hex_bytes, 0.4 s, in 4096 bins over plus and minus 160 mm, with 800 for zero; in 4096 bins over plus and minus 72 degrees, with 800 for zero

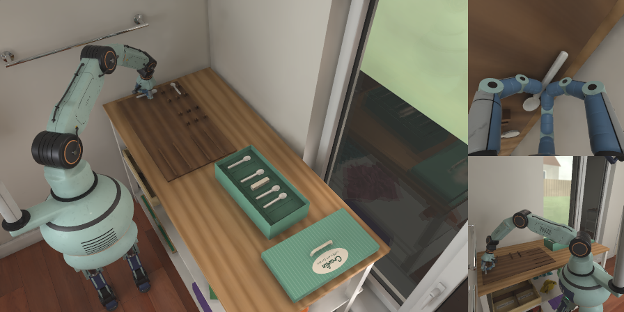R -453 1254 1598, -19 93 30, -47 -36 81, 5, tips 0 -15 133, 6 6 133, -6 6 132. Base. Camera 1274, 0 73 68, 100 0 0

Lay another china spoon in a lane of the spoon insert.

7FF8826CD800800800FFF800800800800800800800800800800800800
